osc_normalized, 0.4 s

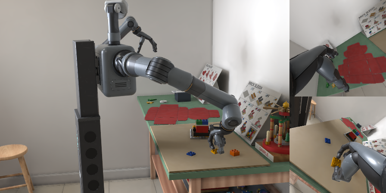R 404 -449 61, 0 4 -100, 7 100 4, 14, tips 17 24 108, 26 66 109, 6 44 68, -13 41 60. L 363 486 447, 0 0 -100, -100 0 0, 96, tips 17 13 122, 29 -106 123, 6 -107 125, -18 -107 121. Base. Camera -285 -1768 629, 26 94 -21, 96 -27 -3

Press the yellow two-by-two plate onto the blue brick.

[0.081, 0.266, 0.319, 0.001, -0.001, -0.094, 0.75, 0.000, 0.000, 0.000, 0.000, 0.000, 0.000, 0.000, 0.000, 0.000, 0.000, 0.000, 0.000, 0.000, 0.000, 0.000, 0.000, 0.000, 0.000, -1.00, 0.000, 0.000, 0.000, 0.000, 0.000, 0.000, 0.000, 0.000, 0.000, 0.000, 0.000, 0.000, 0.000, 0.000, 0.000]
